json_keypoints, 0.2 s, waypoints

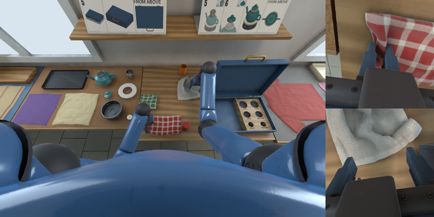R 607 -240 111, 21 0 -98, 0 -100 0, 90. L 365 104 14, 0 1 -100, 0 -100 -1, 16. Base. Head 0 63. Camera 92 0 784, 46 0 -89, 0 -100 0
{"right": {"points": [581.9, -240.0, 227.8, 607.1, -184.8, 110.7, 607.4, -294.4, 110.4]}, "left": {"points": [364.5, 102.8, 133.7, 364.6, 85.8, 13.5, 364.6, 122.1, 13.9]}, "base": [0.0, 0.0, 0.000], "head": [0.002, 1.099]}

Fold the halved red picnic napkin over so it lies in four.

{"right": {"points": [583.1, -240.2, 227.2, 607.8, -185.0, 109.9, 608.3, -294.6, 109.6]}, "left": {"points": [364.1, 101.1, 128.4, 363.9, 85.0, 8.4, 363.8, 118.3, 8.5]}, "base": [0.0, -0.1, 0.000]}
